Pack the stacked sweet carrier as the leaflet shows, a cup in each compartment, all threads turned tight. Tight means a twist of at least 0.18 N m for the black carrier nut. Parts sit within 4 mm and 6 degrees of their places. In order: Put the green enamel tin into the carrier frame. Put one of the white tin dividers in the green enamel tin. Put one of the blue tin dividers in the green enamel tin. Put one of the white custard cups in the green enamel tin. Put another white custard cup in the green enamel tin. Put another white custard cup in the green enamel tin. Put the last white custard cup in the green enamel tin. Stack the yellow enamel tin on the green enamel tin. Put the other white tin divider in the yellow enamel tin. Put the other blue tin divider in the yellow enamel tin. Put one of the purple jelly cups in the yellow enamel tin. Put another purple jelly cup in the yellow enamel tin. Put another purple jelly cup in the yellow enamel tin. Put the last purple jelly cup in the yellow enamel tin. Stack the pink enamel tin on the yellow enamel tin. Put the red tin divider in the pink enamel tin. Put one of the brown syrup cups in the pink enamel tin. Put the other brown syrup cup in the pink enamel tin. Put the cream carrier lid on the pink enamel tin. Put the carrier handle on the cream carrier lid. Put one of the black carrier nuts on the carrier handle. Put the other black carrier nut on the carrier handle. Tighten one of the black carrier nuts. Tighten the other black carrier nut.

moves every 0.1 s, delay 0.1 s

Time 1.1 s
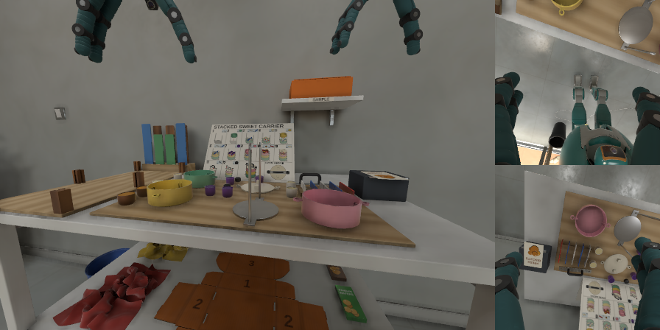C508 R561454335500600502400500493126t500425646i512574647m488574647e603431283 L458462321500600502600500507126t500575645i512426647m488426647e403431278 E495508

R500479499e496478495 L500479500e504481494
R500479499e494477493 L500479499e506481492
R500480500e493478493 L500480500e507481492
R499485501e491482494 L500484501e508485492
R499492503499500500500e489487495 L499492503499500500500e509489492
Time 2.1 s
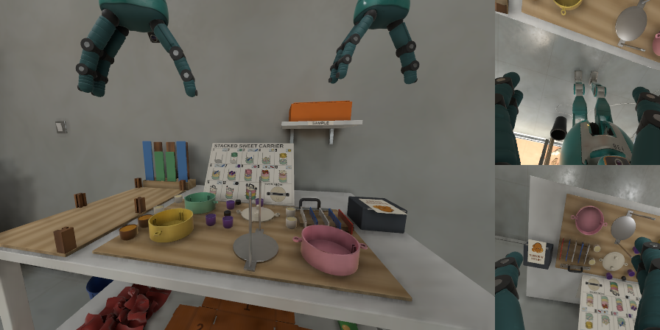C509 R561469338500600499400500491126t500425646i512574647m488574647e597443282 L459477322500600499600500509126t500575645i512426647m488426647e410446272 E495508

hold
B502500499
B510500493
B523499485
B537498476
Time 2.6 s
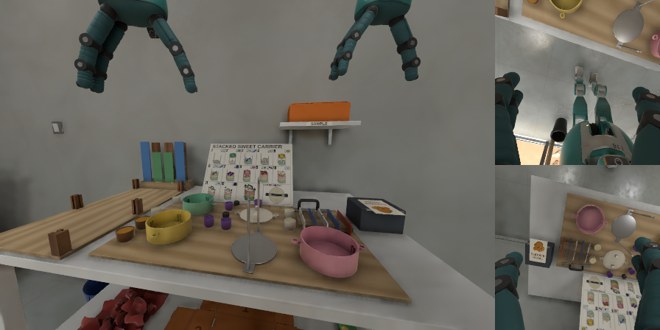C508 R567466334500600500400500493126t500425646i512574647m488574647e601440278 L464474320500600500600500507126t500575645i512426647m488426647e414443271 E495508

B548498469
B556497463
B560497460
B561497460
B559497461
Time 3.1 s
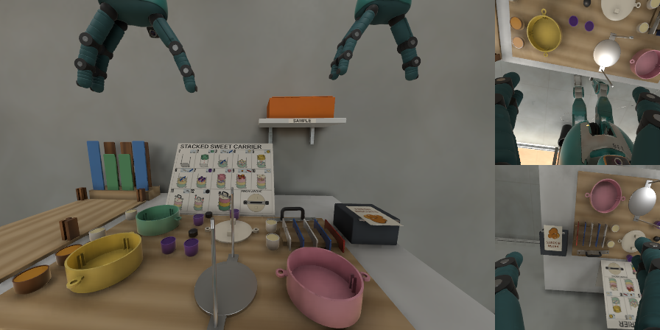C508 R563467337500600500400500494126t500425646i512574647m488574647e597441278 L460475324500600500600500506126t500575645i512426647m488426647e410444270 E495508

B554497464
B545497470
B534498477
B522499485
hold
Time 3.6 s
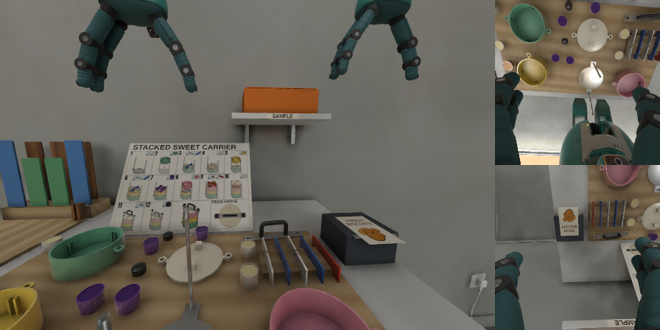C509 R562467334500600499400500493126t500425646i512574647m488574647e596441276 L459475320500600499600500507126t500575645i512426647m488426647e409443269 E495508

hold
hold
hold
hold
hold
